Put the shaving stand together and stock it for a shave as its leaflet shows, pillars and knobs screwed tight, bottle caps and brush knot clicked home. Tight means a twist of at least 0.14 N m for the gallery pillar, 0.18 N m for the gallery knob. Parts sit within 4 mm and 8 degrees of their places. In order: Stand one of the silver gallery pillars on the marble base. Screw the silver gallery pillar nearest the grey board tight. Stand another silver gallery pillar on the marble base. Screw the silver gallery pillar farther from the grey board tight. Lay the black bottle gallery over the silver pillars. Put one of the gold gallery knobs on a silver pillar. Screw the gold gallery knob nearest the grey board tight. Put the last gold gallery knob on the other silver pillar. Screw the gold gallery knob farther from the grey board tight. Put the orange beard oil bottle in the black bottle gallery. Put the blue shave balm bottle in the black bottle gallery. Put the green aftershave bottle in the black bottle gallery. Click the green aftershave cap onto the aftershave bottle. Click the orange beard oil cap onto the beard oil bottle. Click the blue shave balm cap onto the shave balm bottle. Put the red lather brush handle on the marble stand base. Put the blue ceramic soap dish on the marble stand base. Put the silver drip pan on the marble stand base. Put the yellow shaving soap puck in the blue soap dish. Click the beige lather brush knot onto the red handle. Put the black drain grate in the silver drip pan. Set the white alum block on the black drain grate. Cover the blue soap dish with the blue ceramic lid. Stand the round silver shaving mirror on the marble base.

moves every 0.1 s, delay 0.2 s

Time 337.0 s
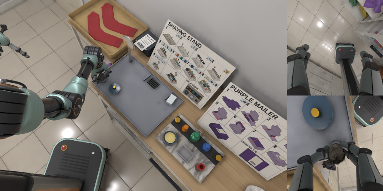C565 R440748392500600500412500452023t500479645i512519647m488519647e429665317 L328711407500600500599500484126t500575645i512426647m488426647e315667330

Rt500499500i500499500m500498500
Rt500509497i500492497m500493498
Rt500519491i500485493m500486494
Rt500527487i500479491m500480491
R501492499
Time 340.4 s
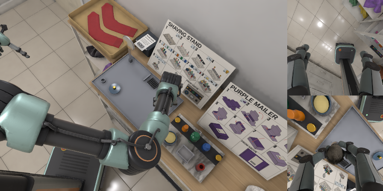C565 R523719338499600500400499504016t500482645i512516646m488515646e495630270 L328711407500600500599500484126t500575645i512426647m488426647e315667330

B505497483
B511495466
B516492450
B518489440
B520488433
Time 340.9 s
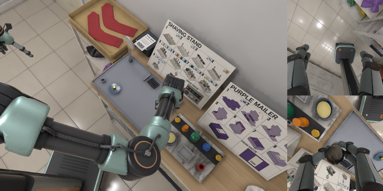C565 R528718330499600500401499511016t500482645i512516646m488515646e496631262 L339711412500600500597500477126t500575645i512426647m488426647e323667338

B519489436
B518490441
B513492455
B508496472
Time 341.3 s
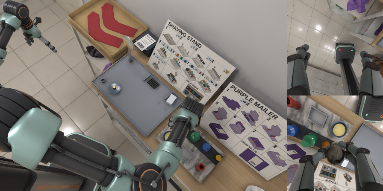C565 R543719305498600501404498529016t500482645i512516646m488515646e498630244 L372711422500600500591500459126t500575645i512426647m488426647e341667352

hold
hold
hold
hold
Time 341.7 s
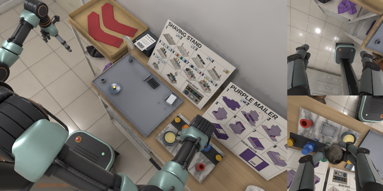C565 R546719295499600501407498536016t500482645i512516646m488515646e497630239 L384711423500600500588500453126t500575645i512426647m488426647e346667355

hold
hold
R499502500e500504500 L499503500e500503501
R498509499e500511500 L497510499e500511500
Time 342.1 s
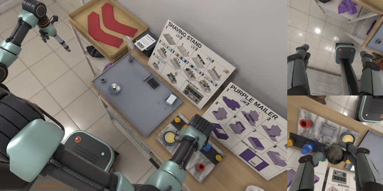C565 R546719296499600501407499536016t500482645i512516646m488515646e497630240 L383711423500600500588500453126t500575645i512426647m488426647e346667355

R497516499e500519500 L497518499e500518500
R498519500e500522501 L498520500e501521501
R499517500e500520501 L499518500e501519501
R500510500e500513501 L499511500e501512501
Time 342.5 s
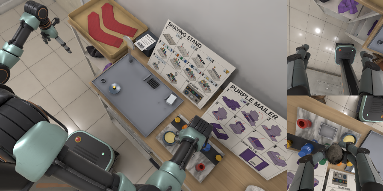C565 R546724295499600501407499536016t500482645i512516646m488515646e497637240 L383717423500600500588500453126t500575645i512426647m488426647e346674355

R499503499 L499503499
hold
hold
hold
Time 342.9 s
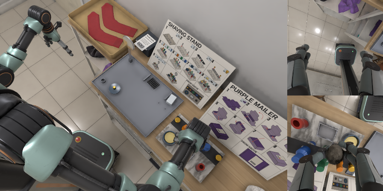C565 R546728296499600501407498536016t500482645i512516646m488515646e497640240 L383720423500600500588500453126t500575645i512426647m488426647e346677355

L499500500
R503497495500501500500
R511495486500502500500
R520493474500505500500
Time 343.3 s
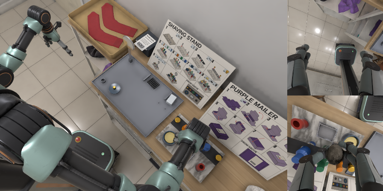C565 R546728295499600501407498536016t500482645i512516646m488515646e497639240 L383720423500600500588500453126t500575645i512426647m488426647e346677355

R528493462500508500500
R532493458500509500500
R533496457500510500500
R528500466500508500500
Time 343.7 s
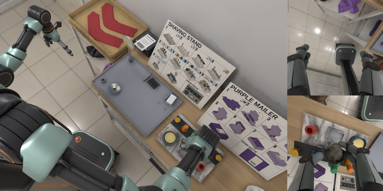C565 R556726283498600501410498544016t500482645i512516646m488515646e501632238 L383720423500600500588500453126t500575645i512426647m488426647e346677355

R518506477500505500500
R509507487
R502503495500501499500
hold
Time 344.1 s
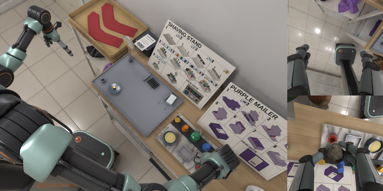C565 R566728271498600502415497552016t500482645i512516646m488515646e501636242 L383720423500600500588500453126t500575645i512426647m488426647e346677355

R498498499
hold
hold
hold
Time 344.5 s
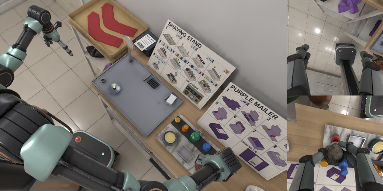C565 R567728270498600501415498553016t500482645i512516646m488515646e501636242 L383720423500600500588500453126t500575645i512426647m488426647e346677355

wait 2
R497506501497500497500
R497513502495500494500
R497513502
R498508501
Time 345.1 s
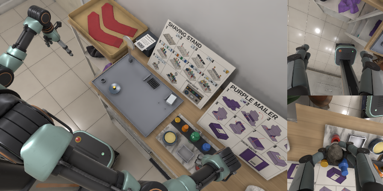C565 R566730271501600499415502553016t500482645i512516646m488515646e500638242 L383720423500600500588500453126t500575645i512426647m488426647e346677355

R499506499
R499506499
hold
hold
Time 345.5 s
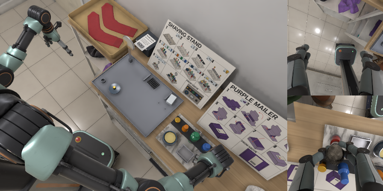C565 R566735271503600497415504553016t500482645i512516646m488515646e499641244 L383720423500600500588500453126t500575645i512426647m488426647e346677355

R498500499
hold
hold
R499506500
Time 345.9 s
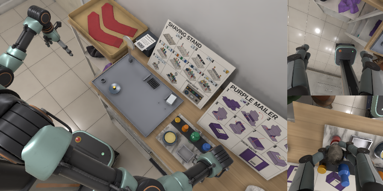C565 R566735271504600497415505553016t500482645i512516646m488515646e498642244 L383720423500600500588500453126t500575645i512426647m488426647e346677355

R499512499
R498512499
R498511499
hold
